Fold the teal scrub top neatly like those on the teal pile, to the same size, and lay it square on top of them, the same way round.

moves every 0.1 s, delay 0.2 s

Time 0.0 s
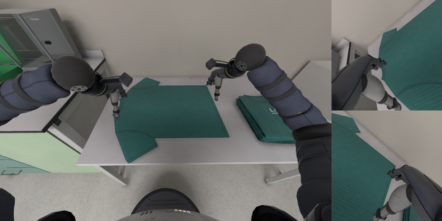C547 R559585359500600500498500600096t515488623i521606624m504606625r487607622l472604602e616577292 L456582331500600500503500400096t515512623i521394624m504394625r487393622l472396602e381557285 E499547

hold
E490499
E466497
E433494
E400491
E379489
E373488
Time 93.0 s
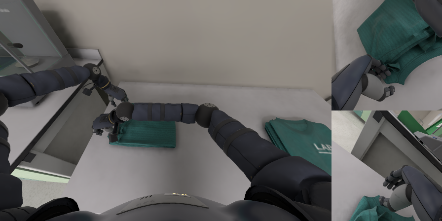C552 R428625312477597501403477504026t515527624i521567625m504567625r488568622l473570609e542587312 L433625356477597501403477505027t515474624i521432625m504433625r488432622l472431609e390550292 E497552

R509476499499504497500e506481508 L508475499500500497500
R512476499500504497500e508477509 L509475499500500497500
R514478498500504497500e509474509 L510478499500500497500
R517481498499504497500e510479507 L512481500500500497500
R521485498499505496500e515484506 L515485499499500496500
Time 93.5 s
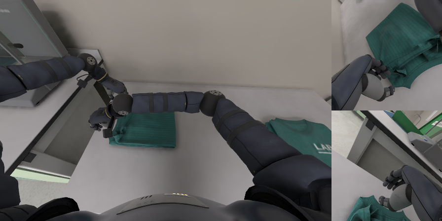C552 R433613311481598502402481510026t515527624i521567625m504567625r488568622l473570609e546574317 L437613356482598502402482505027t515474624i521432625m504433625r488432622l472431609e389545291 E497552

R527487497499505496500 L520488499499500496500
R533488497499505496500 L524489499500500496500
R538490497499505495500 L528490498500500496500
R538493497499505495500 L528492498500500496500
R524496498 L518496499500500497500
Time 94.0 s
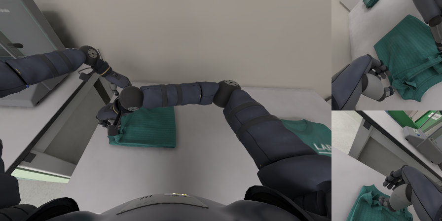C552 R449606310489599502403489520026t515527624i521567625m504567625r488568622l473570609e557568320 L449606356489599501401489505027t515474624i521432625m504433625r488432622l472431609e391544293 E497552

R508498499
hold
R499500500500500499500
hold
hold
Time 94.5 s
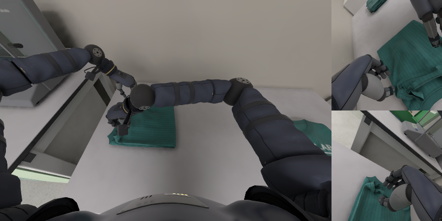C552 R456605309492600502403491523026t515527624i521567625m504567625r488568622l473570609e562567320 L453605355491600501401491505027t515474624i521432625m504433625r488432622l472431609e392544294 E497552

hold
E494500
E475498
E447496
E415494
E386492
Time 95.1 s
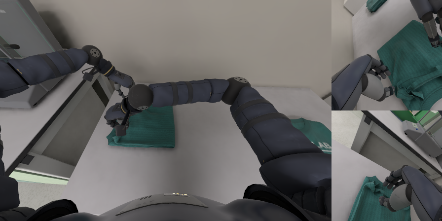C551 R452605307492600501402492517026t515527624i521567625m504567625r488568622l473570609e557567323 L446605352491600500400491500027t515474624i521432625m504433625r488432622l472431609e389544288 E494551

E364491
E349490
E344489
E348489
E361490
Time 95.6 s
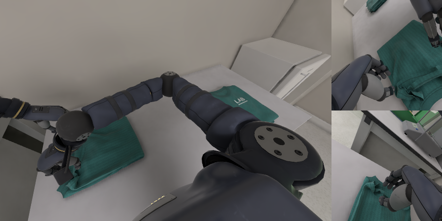C549 R415606258493600496412492453026t515527624i521567625m504567625r488568622l473570609e488567336 L383606291493600495422491438027t515474624i521432625m504433625r488432622l472431609e378545205 E456549

E383492
E412494
E446496
hold
hold
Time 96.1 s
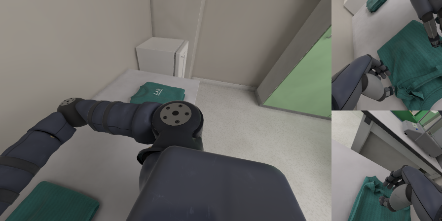C546 R417607198497600492460492409026t515527624i521567625m504567625r488568622l473570609e425568304 L371607204498600492477491403027t515474624i521432625m504433625r488432622l472431609e420546132 E418546

hold
hold
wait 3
E510501
E531503
E560506
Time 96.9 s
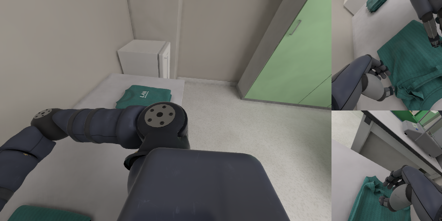C546 R419607193497600492465492407026t515527624i521567625m504567625r488568622l473570609e421569299 L373607196498600492482491402027t515474624i521432625m504433625r488432622l472431609e426546128 E414546

E590509
E618511
E639513
E654514
E660515
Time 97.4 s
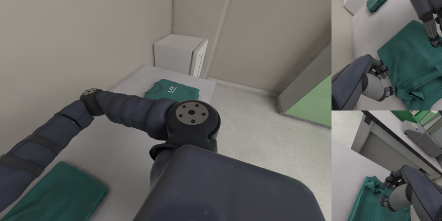C548 R411606230494600494431492429026t515527624i521567625m504567625r488568622l473570609e457568327 L370606252495600493444491417027t515474624i521432625m504433625r488432622l472431609e391545168 E438548

E659515
E648514
E630512
E606510
E576507
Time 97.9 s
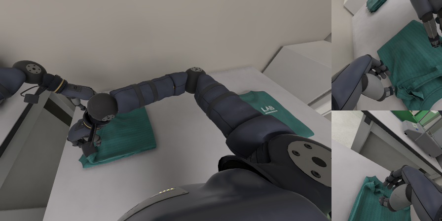C553 R442605300492600500400492504026t515527624i521567625m504567625r488568622l473570609e544566330 L431605344491600499401491487027t515474624i521432625m504433625r488432622l472431609e382544273 E486553

hold
hold
hold
hold
hold
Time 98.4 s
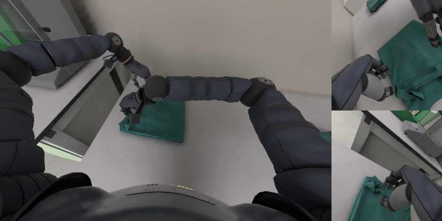C554 R468604316492600503407492536026t515527624i521567625m504567625r488568622l473570609e574566311 L472604362492600502402491519027t515474624i521432625m504433625r488432622l472431609e402543310 E505554

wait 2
B500500498
B500500492
B500500479
R501500500 B500500465
L503500500 B500500452
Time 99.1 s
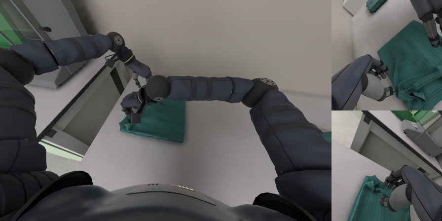C554 R468604316492600503407492537026t515527624i521567625m504567625r488568622l473570609e575566311 L472604362492600502402492520027t515474624i521432625m504433625r488432622l472431609e403543310 E506554

R502500500 B500500443
B500500435
B500500430
L501499500 B500500426
R501500500 B500500426
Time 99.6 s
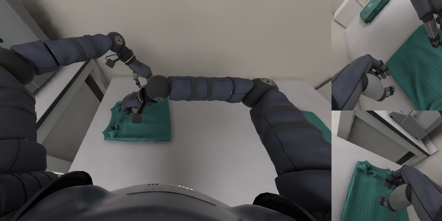C554 R468604316492600503407492537026t515527624i521567625m504567625r488568622l473570609e575566311 L473604362492600502402491520027t515474624i521432625m504433625r488432622l472431609e403543310 E506554

B500500429
B500500434
L499500499 B500500442
B500500452
B500500463
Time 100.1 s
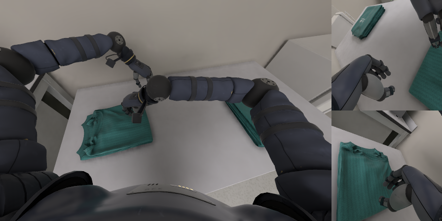C554 R468604316492600503407492537026t515527624i521567625m504567625r488568622l473570609e575566311 L473604362491600502402491520027t515474624i521432625m504433625r488432622l472431609e403543310 E506554

R499500499 L498500500 B500500476
R498500499 B500500490
L498500499
hold
hold
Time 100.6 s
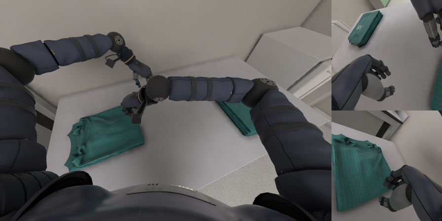C554 R468604316492600503407492537026t515527624i521567625m504567625r488568622l473570609e574566311 L472604362491600502402491520027t515474624i521432625m504433625r488432622l472431609e403543310 E506554

hold
R501500500499505500500t500497500i500503500m500503500r500503500l500503500 L500500500500499500500t500503500i500497500m500497500r500497500l500497500
R500500500499509501500 L499500500499498500500
R500500499499511501500t500497500 L499500499499497500500l500497500
R500500499498512501500 L499500499499497501500
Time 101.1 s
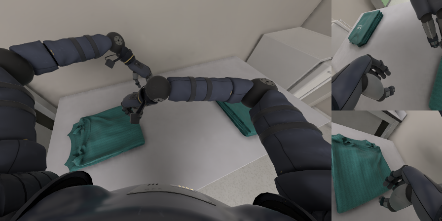C554 R468604316492600503410491543030t515525624i521569625m504569625r487570622l473572609e574566311 L472604362492600501402491518031t515476625i521430625m504431625r488430622l472429609e402543310 E506554

R501500498498512501500 L498499499499498501500
R501500498498513501500 L498499498499498500500
R501500498498513501500 L497500498499497500500
R501500498498513501500 L496500498499496501500
R501500498498514501500 L496500498499497501500
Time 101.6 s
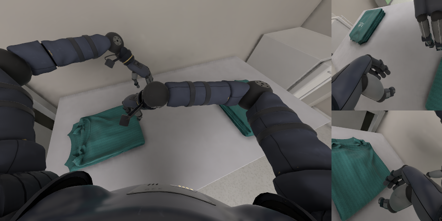C554 R468604315490600501423492563032t515523624i521570625m504570625r487571622l473573609e572569311 L471604361491600499401491513032t515477625i521429625m504430625r488429622l472427609e401543309 E506554

R501500498498515501500 L496501497499497500500
R501501497498515501500 L495501497499497500500
R501501496498515501500e490501501 L494501497498496501500
R502502496498516501500 L494501496498496501500
R503502496498516501500 L493502496499497500500
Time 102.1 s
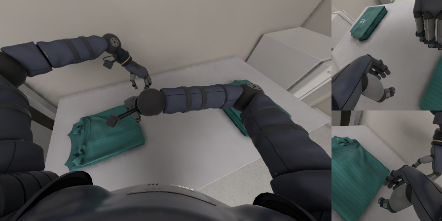C554 R469605314488599500444493582032t515523624i521570625m504570625r487571622l473573609e567571311 L468605359490599496401490507032t515477625i521429625m504430625r488429622l472427609e399543308 E506554

R502502496497516501500 L493502496499497500500
R502502496497517501500 L493503495499496501500
R502503495498517501500e486503500 L492503495499496501500
R502504495498516501500e487496501 L492504495498496500500
R502505495497517501500e487490502 L492505495498496500500
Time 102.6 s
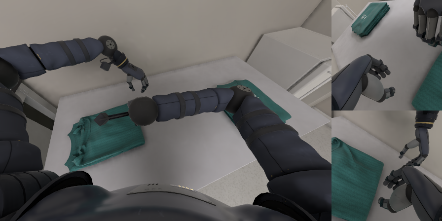C554 R470606311485599500473496596032t515523624i521570625m504570625r487571622l473573609e561573311 L464606357489599493401489501032t515477625i521429625m504430625r488429622l472427609e395543305 E506554

R502506495497517501500e486489502 L491506495499496501500
R503507495498517501500e487489502 L491506495499497501500
R503507495497517501500e486490501 L492507495498497500500
R502507496497517501500e488492501 L492508495498496500500
R502509496497516501500e488500499 L492509495499496501500
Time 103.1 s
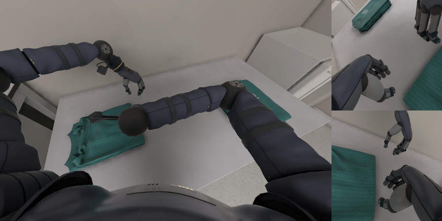C554 R471609309483598500505501600032t515523624i521570625m504570625r487571622l473573609e554568312 L460609354489599489401489494032t515477625i521429625m504430625r488429622l472427609e391544302 E506554

R502510495498516501500 L492510496499496501500
R502510495498516501500 L494510496499496500500
R502511496498516501500 L494511496499497500500
R502512497497515501500 L494512496498497501500
R502513497497515501500e491511496 L494513497498497501500e497501499
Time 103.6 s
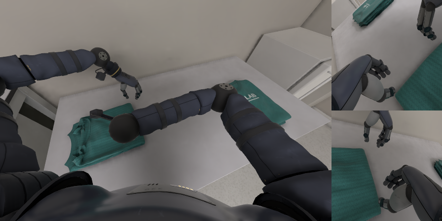C554 R472615306481598501535506593032t515523624i521570625m504570625r487571622l473573609e547572310 L456615352489599486402488487032t515477625i521429625m504430625r488429622l472427609e388546299 E506554

R502513497498515501500e491505497 L495513497499497501500
R501513497498514501500e491500498 L496512498499497500500
R501513498498514501500e493499499 L496513498499496500500
R501513498498514501500e492501498 L497514498499497500500
R501513498498513501500e495504498 L498513498499497501500
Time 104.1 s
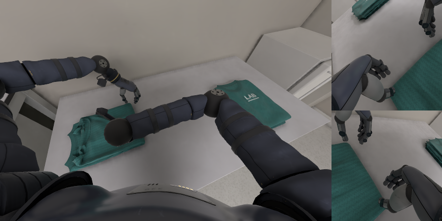C554 R473622305479598502559511580032t515523624i521570625m504570625r487571622l473573609e543575309 L453622350489598483403486481032t515477625i521429625m504430625r488429622l472427609e387548298 E506554

R501513499498512501500e494505497 L498512499499497501500
R500512499498512501500e495506497 L499512499499497500500
R500511499498511501500e495505497 L499512500499498500500
R500510499498510501500e498505498 L499511500499498500500
R501509499e498507497 L500509500
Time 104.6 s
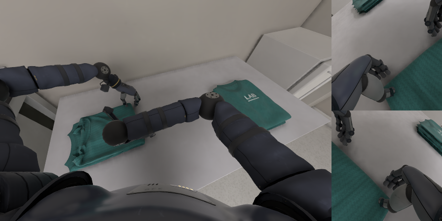C554 R473629305478597504576515563032t515523624i521570625m504570625r487571622l473573609e540578307 L452629349490597480404485477032t515477625i521429625m504430625r488429622l472427609e388550298 E506554

R501508500500502500500e500508497 L500508499
R501507500 L500506499
R500506500 L500505500
R500503500 L500503500
R500502500 L500502500
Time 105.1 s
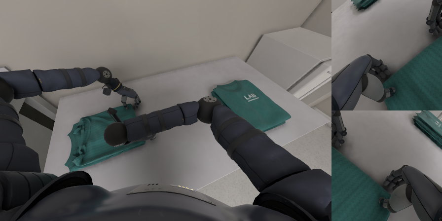C554 R473633304478597504579516559032t515523624i521570625m504570625r487571622l473573609e540581306 L452633349490597480404485476032t515477624i521429625m504430625r488429622l472427609e388552299 E506554

hold
L500501500
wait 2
R499500499t500506500i500496500m500495500r500495500l500495500 L499501499500500501500t500494500i500505500m500505500r500506500l500505500
R498501498500500501500e499506498 L497501499
R497501498499500502500i500496500m500495500r500495500l500495500e501510497 L496501499499500502500i500505500m500505500r500506500l500505500
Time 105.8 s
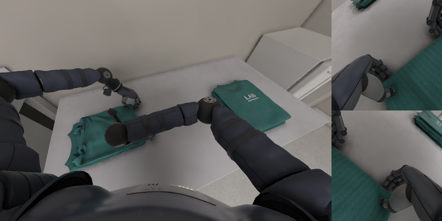C554 R473634304478597504579516559030t515524624i521569625m504569625r488570622l473572609e540581306 L452634349489597480404485476031t515476624i521430625m504431625r488430622l472428609e388552299 E506554

R498501498498500503500t500505500i500496500m500495500r500495500l500495500e503509497 L497501499498500503500t500495500i500505500m500505500r500506500l500505500
R498501499498500504500t500504500i500496500m500495500r500495500l500495500e505506498 L498501500498500504500t500495500i500505500m500505500r500506500l500505500
R498501499498500505500t500504500i500496500m500495500r500495500l500495500 L498501500498500505500i500505500m500505500r500506500l500505500
R498501498497500505500t500505500i500495500m500495500r500495500l500495500 L497501499498500506500t500495500i500506500m500505500r500506500l500505500
R498501498497500506500t500505500i500495500m500495500r500495500l500495500 L497501500497500506500t500494500i500506500m500505500r500506500l500505500
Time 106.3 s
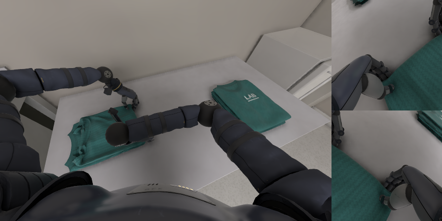C554 R471634303471596502578522558017t515531625i521563625m504562625r487561622l472563609e542585305 L450634349483596477405478476016t515469625i521438626m504439625r488441622l472437609e389551301 E506554

R499501499498500505500t500506500i500495500m500494500r500494500l500495500 L498501500497500505500t500494500i500506500m500505500r500506499l500505500
R499501499499500504500t500507500i500494500m500494500r500494500l500495500 L499502500498500504500t499493500i500507500m500506500r500506499l500505500
R499501500499500502500t500507499i500494499m500494499r500494500l500495500 Lt499492499i500507499m500506499r500506500l500505500
Rt499508499i500494500m500494499r500494500l500495500 Lt499496499i500508499m500506500r500505500l501505500
R500501500t499504499i500494500m500494500r500494499l500495500 Li500508498m500507499r500504500l501505500
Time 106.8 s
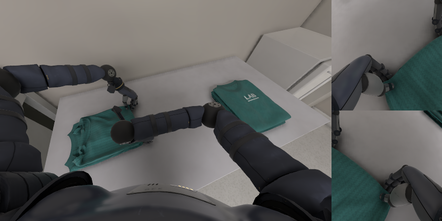C554 R471634303464593498576531557006t516535626i521557626m504555626r487553622l472556609e545587305 L449634349476593473408469477007t516467626i522445627m504445626r487449622l472444609e392550303 E506554

Ri500494500m500494500l500495500 Li499503499m500507499l500505500
Ri500491498m500493499 Lt500486496i499506498m500503498l500504500
Rt500520494i499490496m500495497r500498500 Lt501472490i498512495m501505496
Rt502533487i499485493m501493495 Lt503461483i498519491m501508494
Rt504543480i498481491m501491494 Lt504459480i498521490m501511494
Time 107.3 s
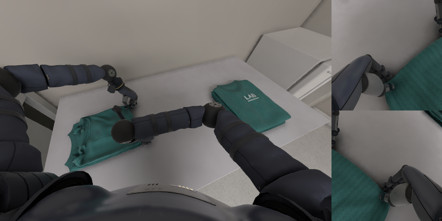C554 R471634303464593498576531557003t516533626i521550626m504550627r487548621l472549609e545587305 L449634349476593473408469477005t516467626i521448626m504448626r487452622l472451609e392550303 E506554

Rt504543480m501489494 Lt504460481
hold
hold
Rt504541480i498479490
R500501500 L500501500
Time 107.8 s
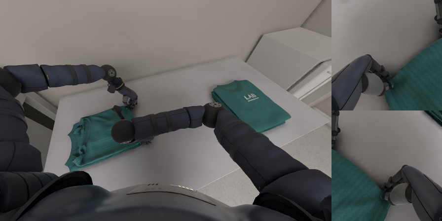C554 R471634303464593498576531557000t515536626i521552626m502551626r487547622l472549609e546587305 L449634349476593473408469477003t515465626i520447626m503447626r487452622l472451609e392550303 E506554

R500498499 L499498501
R501495499500500498500 L499494501501500499500
R501492499 L499491501501500498500t505461481i499522490
R500490499501499499500 L500490500
R500489500501499499500 L500489500501500499500
R500488500501500498500 L500488501501500499500
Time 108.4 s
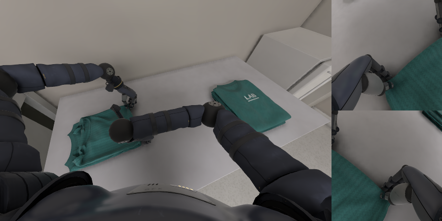C554 R471631302465594498576529558000t515536626i521552626m502551626r487547622l472549609e545586305 L449631349477594474407471477003t515464625i521447626m503447626r487452622l472451609e391549302 E506554

R500488500e495489504 L500487501500499498500t504461481
R500488500501500499500e496485505 L499487500500499498500e497494496
R500486501501499498500e496483505 L499486500501500498500
R500485501e496482505 L500485500
R500485501500499498500e496481505 L499485501501499499500
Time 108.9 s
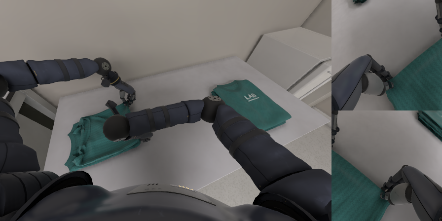C554 R471624303468595500577526559000t515536626i521552626m502551626r487547622l472549609e542579307 L448624349480595475406474476002t515464625i521447626m503447626r487452622l472451609e389546299 E506554

R500486501e497480505 L499486502501499498500
R500491501501500499500e498488503 L499491501
hold
hold
hold
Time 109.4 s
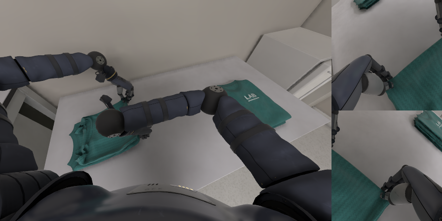C554 R471618303470595501577523559000t515537626i521552626m502551626r487547622l472549609e541572309 L448618349483596476406477475002t515464625i521447626m503447626r487452622l472451609e387544297 E506554

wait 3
L500499500
R501498500 L500498500
R501496500e501496500 L500496500e500495500
R500492500e501492500 L501492500e500491500
R500488499e500488500 L501488500e500487500
R500484499e500484500 L500484500e500484500
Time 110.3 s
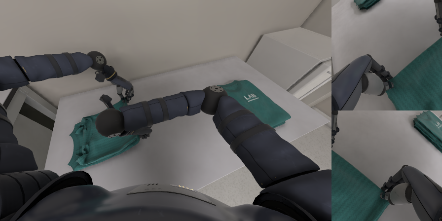C554 R471618303470595501577523559000t515537626i521552626m502551626r487547622l472549609e541572309 L448618349483596476406477475002t515464625i521447626m503447626r487452622l472451609e387544297 E506554

R500480500e501480500 L500480500e500480500
R500477500e501478500 L500477500e500478500
R501474499e500477500 L500474499e500476499
R501474499e500477501 L500474500e500477499
R500479500e500480500 L500479500e500481500
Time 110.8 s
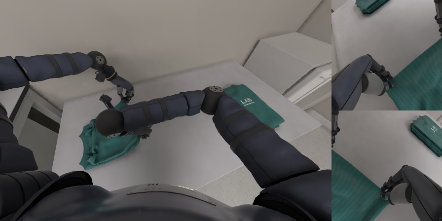C554 R471617303470595501577524559000t515537626i521552626m502551626r487547622l472549609e541572309 L448617349482596476406476475002t515464625i521447626m503447626r487452622l472451609e387544297 E506554

R500480500e500480500 L500480500e500481500
R500481500e501480500 L500480500e500480500
R500478500e501479500 L501478500e500479500
R501477500e501478500 L501477500e500478500
R501477499e501478500 L500477500e500477500
